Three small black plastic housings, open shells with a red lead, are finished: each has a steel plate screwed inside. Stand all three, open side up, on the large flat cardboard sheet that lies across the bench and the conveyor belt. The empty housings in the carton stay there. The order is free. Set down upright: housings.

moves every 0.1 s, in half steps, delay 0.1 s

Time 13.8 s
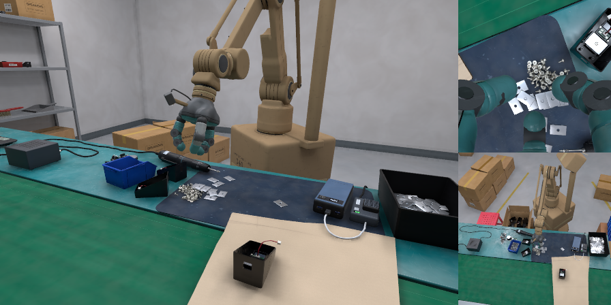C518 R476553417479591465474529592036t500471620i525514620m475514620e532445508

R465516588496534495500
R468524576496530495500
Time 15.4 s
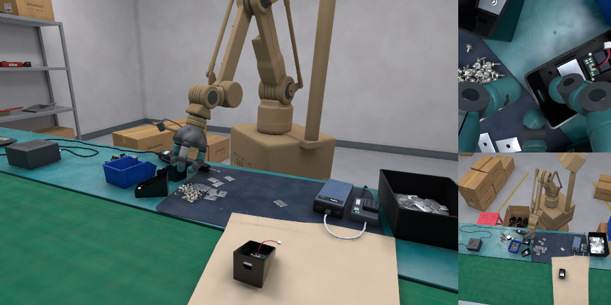C518 R467577437473591468501534594027t500476620i521512620m479512620e520451501

Rt500505500i494497503m506496502
Rt500505500i493496502m507496500
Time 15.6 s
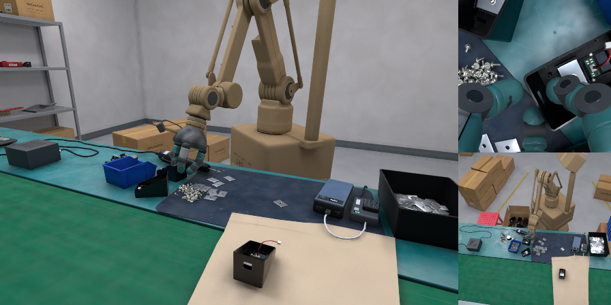C518 R467577437474591468501534594023t500479620i519511622m481511624e520452501

Rt500506500i493496500m507496498
Rt500506500m505497498
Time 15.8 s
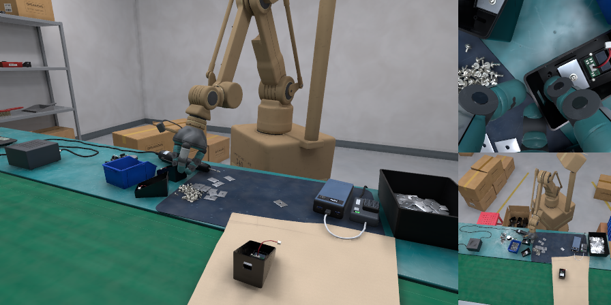C518 R467577437474591468501534594016t500482620i516510623m485509623e520451501

Rt500506499i495497497
Rt500506500
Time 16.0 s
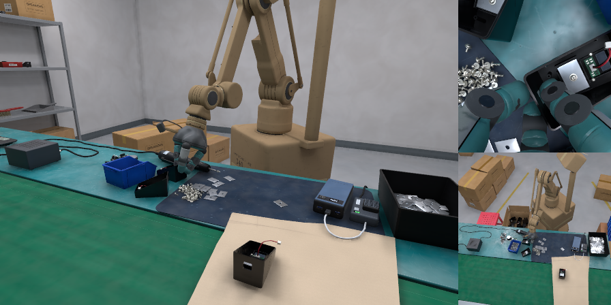C518 R467577437474591468501534594009t500485620i513508622m487507622e520451501

Rt500505499i498499499
Rt500505499i503502502
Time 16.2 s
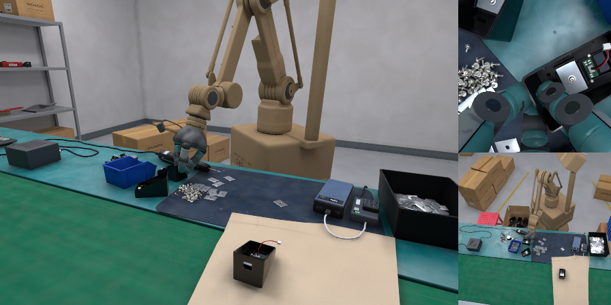C518 R467577437474591468501534594006t500489620i512507621m488507621e520451501

Rt500500499
Rt500499500
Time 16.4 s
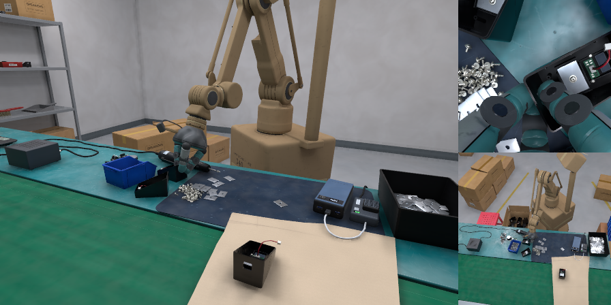C518 R467577437474591468501534594006t500490619i514508623m488507621e520451501

Rm498501501
Rt500505497i492496495m504497497
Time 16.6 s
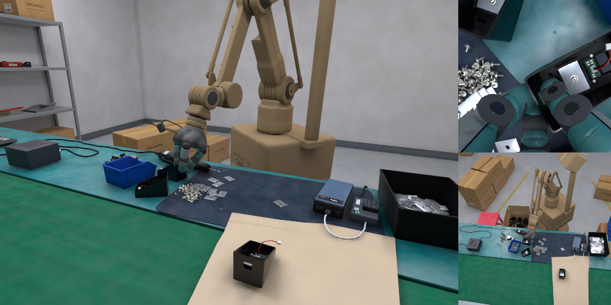C518 R467577437474591468501534594008t500489619i515509623m488507621e520451501

Rt500501500i499499499m498501501
Rt500503499i497498499m501500500
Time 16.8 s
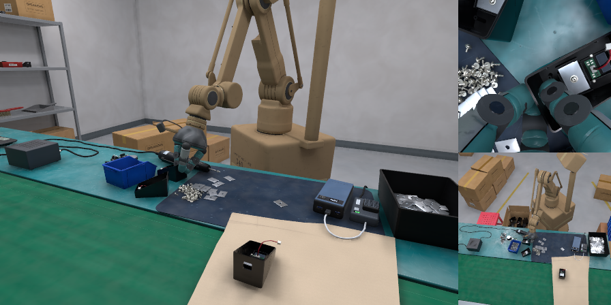C518 R467577437474591468501534594003t500491619i512507621m489506620e520451501

R500496500t500498501i503501501
R500480500i502501501
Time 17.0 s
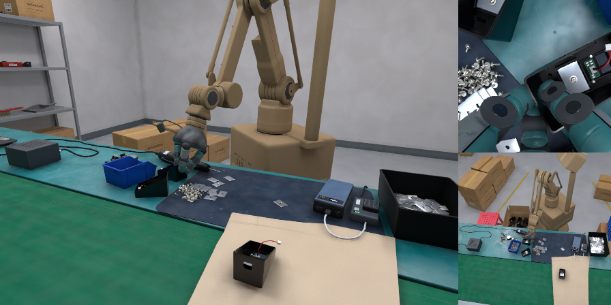C518 R467577437474591468501534594005t500490619i513508622m488507621e520451501

R501460502
R501442502
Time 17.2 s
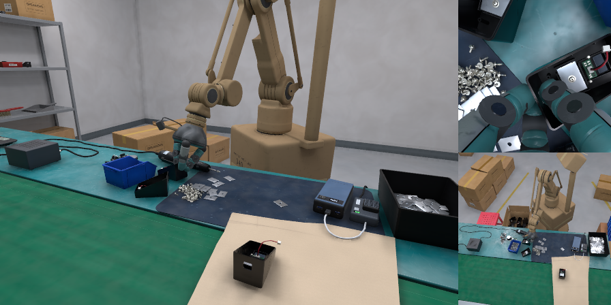C518 R467573437474591468501534594007t500489619i515508622m489507621e523449504

R500434500t500501500i499499500m498501501
R500436500498500501500t500506496i491495494m506497496
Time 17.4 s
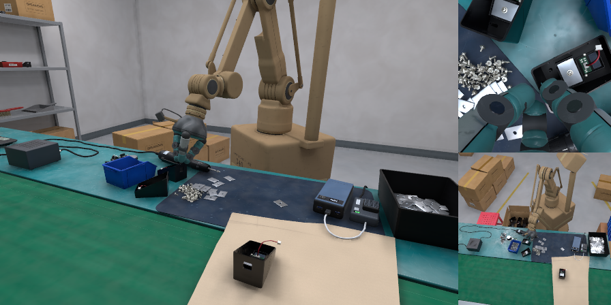C518 R467565437474591468501534594007t500489620i515509623m489507621e527446510

R500446500t500511492i484490488m513492490
R500468500t500513490i481489485m517490486
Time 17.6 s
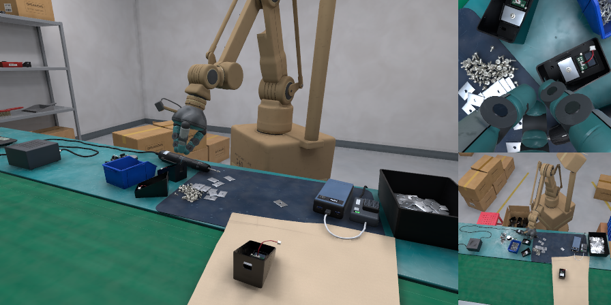C518 R468558438474591467501534594000t500492617i509505619m491505619e530443514

Rt500511492i485492488m515491488
hold
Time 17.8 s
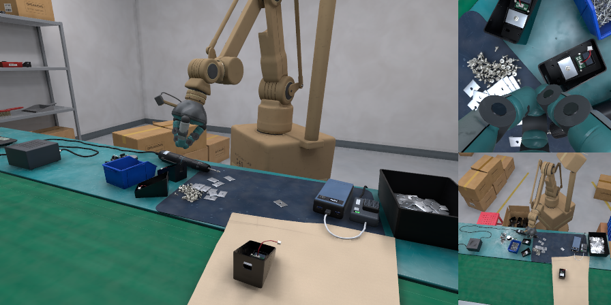C518 R467558437474591467501534594000t500492618i509505619m492505619e531443515

Rt500512492i485491488m515491487
Rt500496502i503502502m496502502
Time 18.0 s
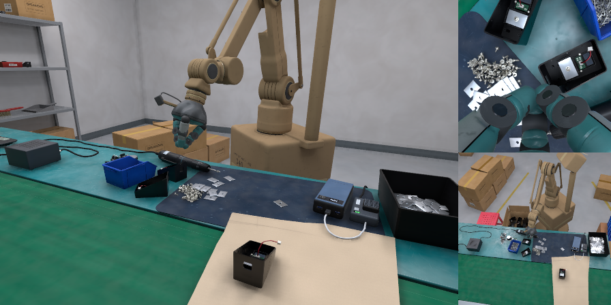C518 R467558437473591467501534594000t500492618i509505619m492505619e531443515

R500508500t500491501i506503503m494504503
R500516500499502498500t500487501i508505501m492505501
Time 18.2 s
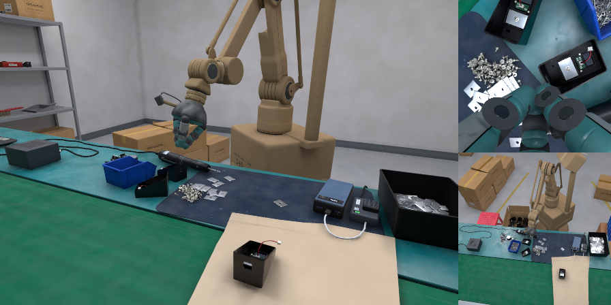C518 R467559437473591467501535594003t500489619i511506621m489506620e531443514

R500520500t500486501i512507501m488507501
R500522500500502500500t500487501i512507499m487508500
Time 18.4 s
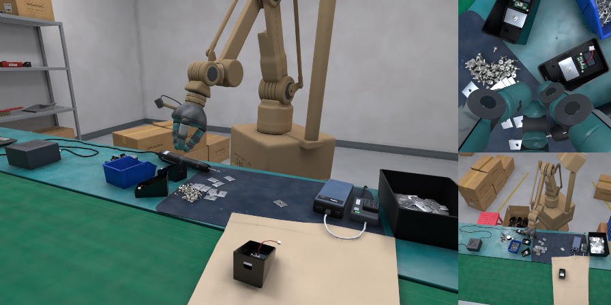C518 R467561437474591467502535594013t500481619i514508620m486508620e529444513

R500522500t500490500i512507500m488507500
R500524500500502500500t500494500i507504499m493504499
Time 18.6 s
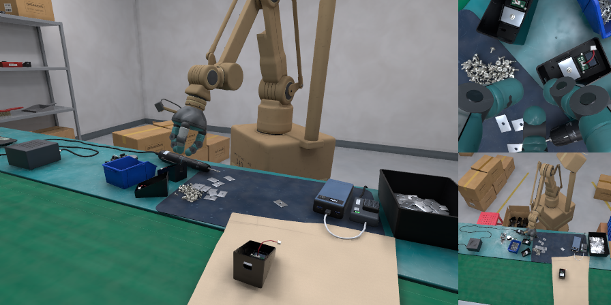C518 R467564437473591467503535594029t500474620i521512620m479512620e528445511

R500528500
R500530500
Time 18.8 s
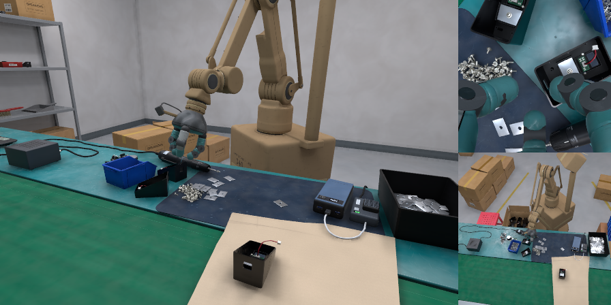C518 R467567437473591467504535594035t500472620i524514620m476514620e526446508

R500530500
R500528500
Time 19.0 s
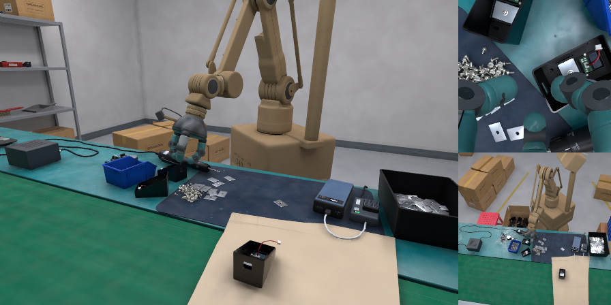C518 R467570437473591467504535594036t500471620i524514619m475514619e524448506

R500526500
R501524502t500502500i499499500m501499500
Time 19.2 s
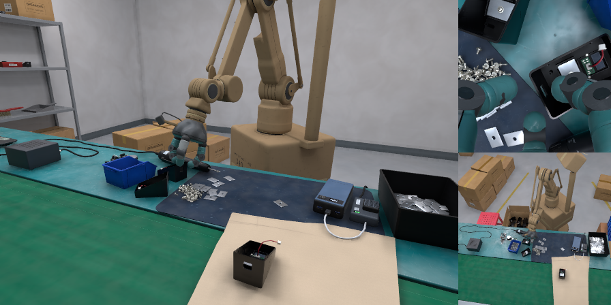C518 R467574437473591467504535594036t500471620i524514619m475514619e522449504

R501522502t500505500i496498500m504498500
R500518500t500505500
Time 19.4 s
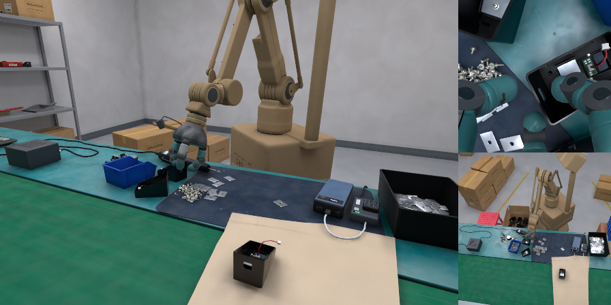C518 R467576437473591467504535594034t500473620i524514620m476514620e521451502

Rt500505500i496498500m504497500
Rt500506500i496497500m505497500
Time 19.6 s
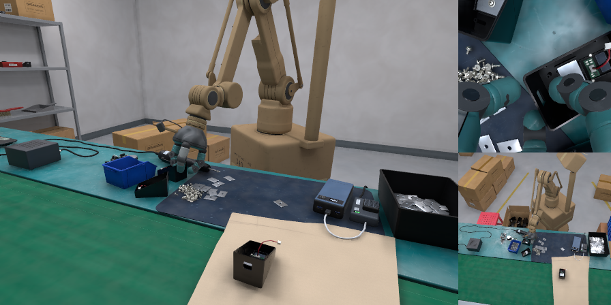C518 R467577437473591467504535594027t500477620i521512620m479512620e520452501

Rt500506500i495497502m505497502
Rt500506500i494497503m506497503
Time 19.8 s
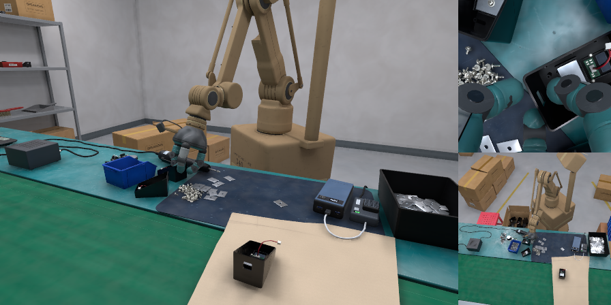C518 R467577437473591467504535594023t500480620i519511620m481511621e520452501

Rt500506499i493496501m507496501
Rt500506500
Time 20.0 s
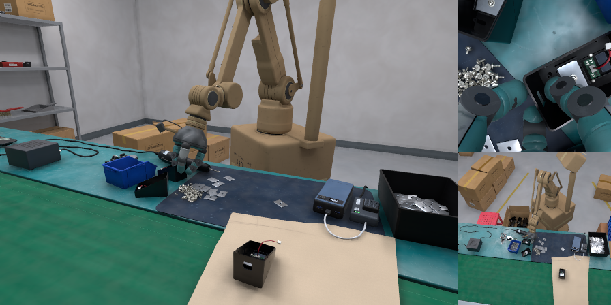C518 R467577437473591467504535594018t500483620i518510624m482510624e520452501

Rt500506500i494497498m506496498
Rt500505500
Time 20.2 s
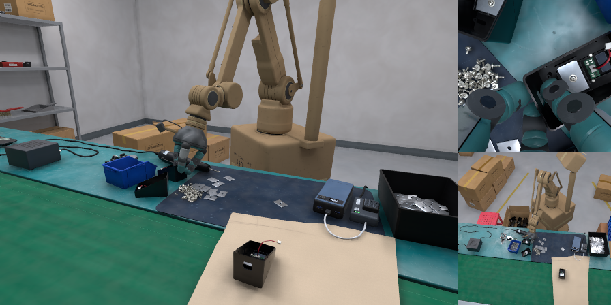C518 R467577437473591467504535594010t500486620i514508622m486508622e520452501

Rt500506498
Ri498499499m501499499
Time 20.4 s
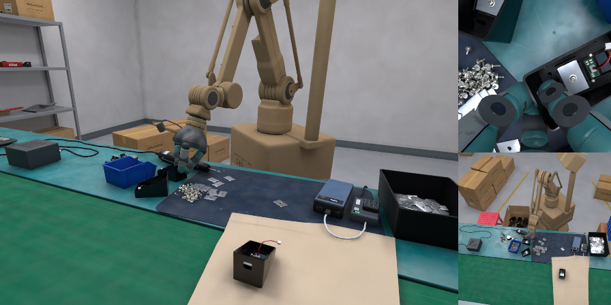C518 R467577437473591467504535594005t500489620i513507622m489506621e520452501

Rt500501500i502501501m502499499
Rm503499498
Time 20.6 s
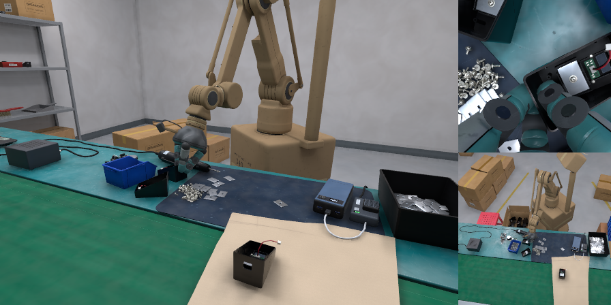C518 R467577437473591467504535594004t500490620i513508622m490506620e520452501

hold
Rm503498498
Rt500506497i493496496m509495494
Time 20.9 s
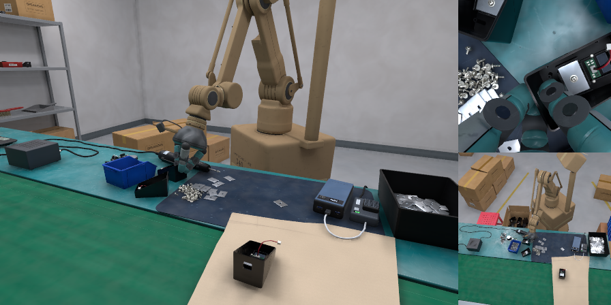C518 R467577437473591467504535594005t500490620i514508622m490506620e520452501

Rt500501500i499500500m496503503
Rt500503498m498501501
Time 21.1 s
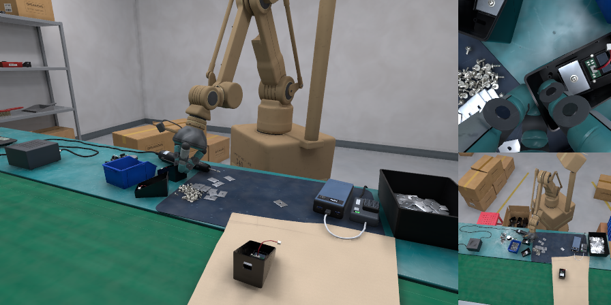C518 R467577437473591467504535594002t500490619i513507622m491505620e520452501

R500492500t500499500i502501501m500500499
R503482501m503498498
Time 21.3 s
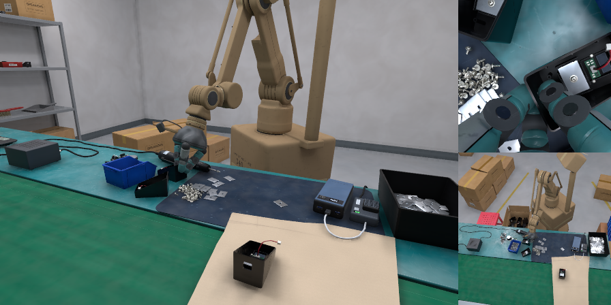C518 R467577437473591467504535594004t500490619i514508622m490506620e520451502

R503470501t500503499i496498498m506497496
R500460500t500509494i488493492m512493490
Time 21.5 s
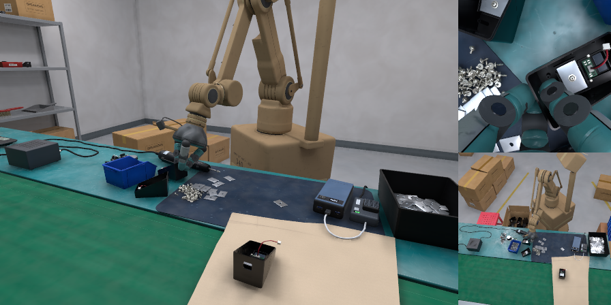C518 R468573437473591467504535594004t500489620i514508622m492505619e522449504

R500452500t500514490i481489485m517490484
R500444500t500514490i482489485m517490483
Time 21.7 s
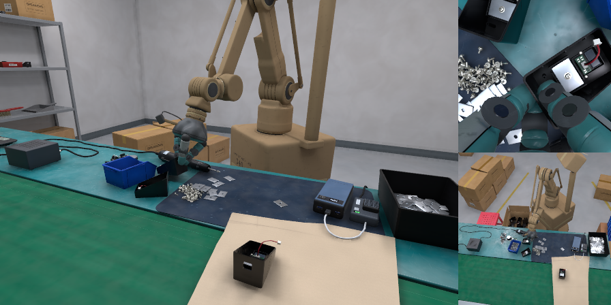C518 R467568437473591468504535594000t500490619i511506620m494504618e525447508

R500444500i484491487
R500450500
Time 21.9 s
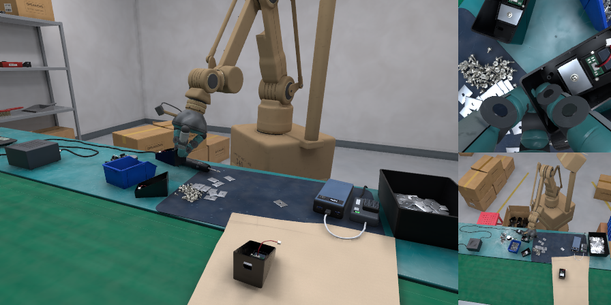C518 R468561437473591468504535594000t500490619i510506620m494503617e529444512

R500470500
hold
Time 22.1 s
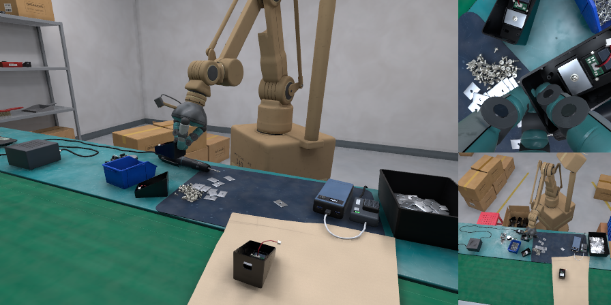C518 R468558437473591468504535594000t500490619i510506620m494503617e531443514

hold
hold
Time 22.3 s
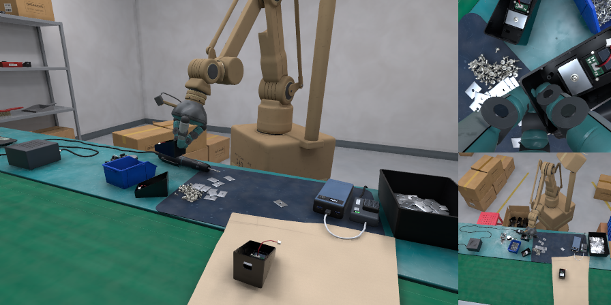C518 R467558437473591467504535594000t500490619i510506620m494503617e531443514

R514490488
R530480468500498500500
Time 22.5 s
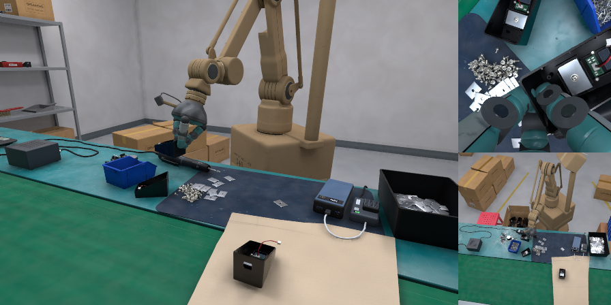C518 R469558436473591467504535594000t500490619i510506620m494503617e532443515

R545476451500494500500
R556478440499490498500t500512492i487493490m514492487
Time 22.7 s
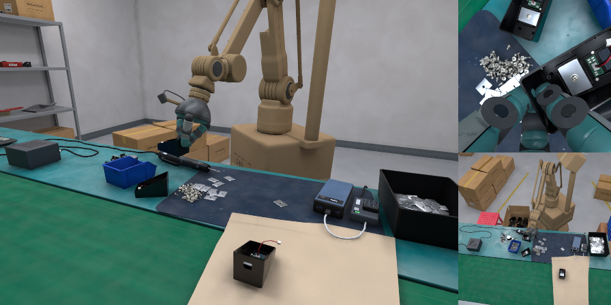C518 R473555431474591467502535594000t500490619i510506620m494503617e534443515

R565484432497488499500t500511493i489494492m512493490
R569490426497488499500t500512492i488493490m514492488
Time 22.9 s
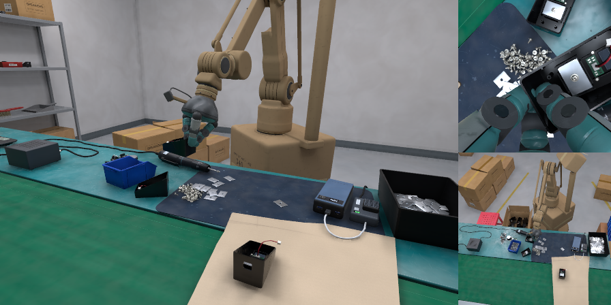C518 R480553424476591465498535594000t500490619i510506620m494503618e536443513

R572494423498488496500t500514490i485492488m515491485
R572498423498488496500i485491487m516490484
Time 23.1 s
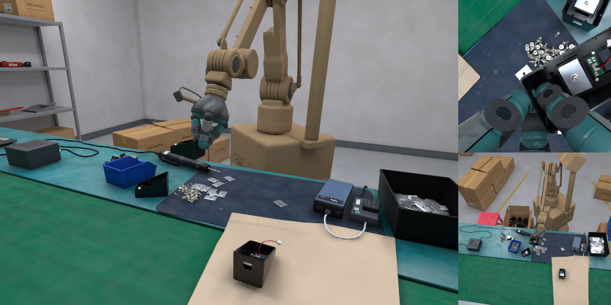C518 R490552413479591464493535593000t500491619i510506620m493504618e537443510

R573500425497488499500t500515489i484491487m517490483
R572500423497488499500
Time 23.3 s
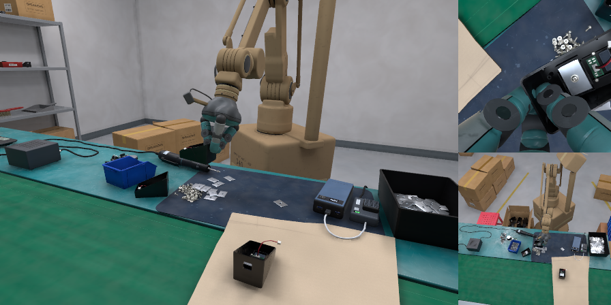C518 R497552407480591463490536593000t500491619i510506620m493504618e538445506

R572498423497488497500
R572500423498488496500
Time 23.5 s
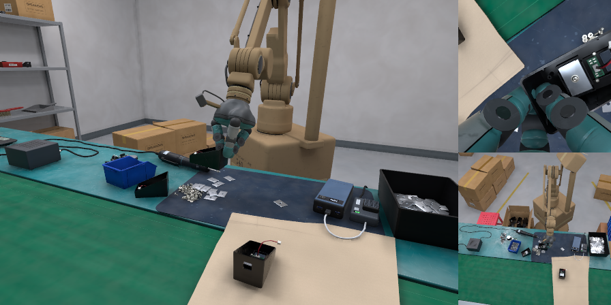C518 R505552398482591461486537592000t500491619i510506620m493504618e539446502

R572500423498488496500
R572500423497488497500
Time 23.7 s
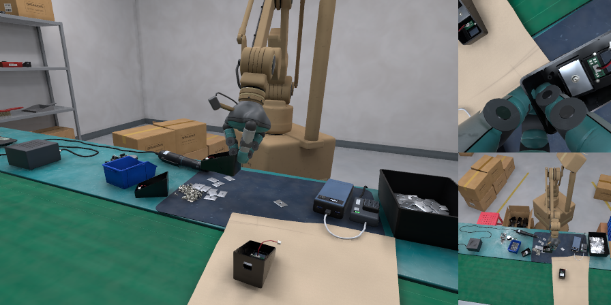C518 R513553389485591461483537591000t500491619i510506620m493504618e541448497

R573502425497488497500
R570508428497488499500
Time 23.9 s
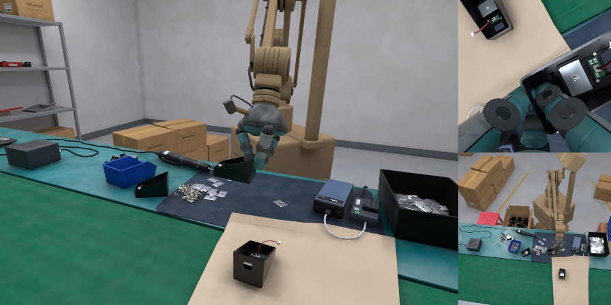C518 R521553381488590459479538590000t500491619i510506620m493504618e543451492

R560532436499488498500
R547556451498488496500
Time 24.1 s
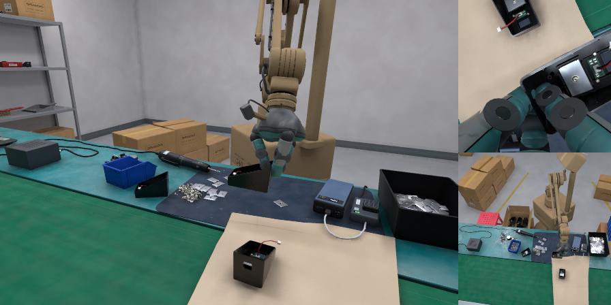C518 R528556374490590459475538589000t500491619i510506620m493504618e544454486

R526570470
R511568489497496499500
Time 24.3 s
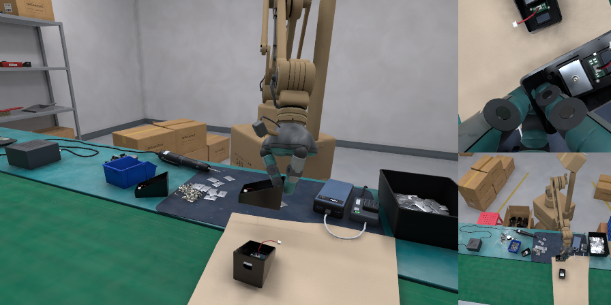C518 R531564370492590458473539588000t500491619i510506620m493504618e545459480

R502558499
R500546500500498500500
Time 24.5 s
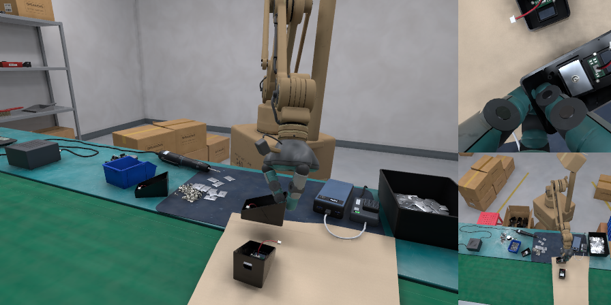C518 R531571369492590457472540587000t500491619i510506620m493504618e544462477

R500534500
R501522502t500512491i487492489m515491485
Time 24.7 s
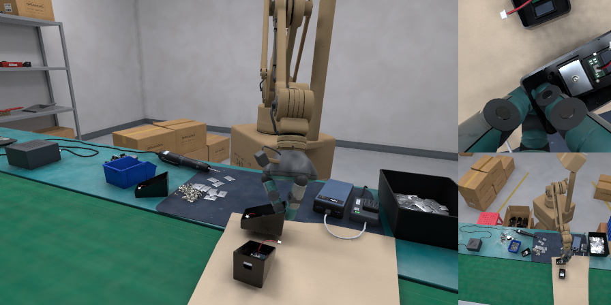C518 R531575369493590457471539587000t500491619i510506620m493504618e544464474

R499510503t500510493i490494492m513493489
hold
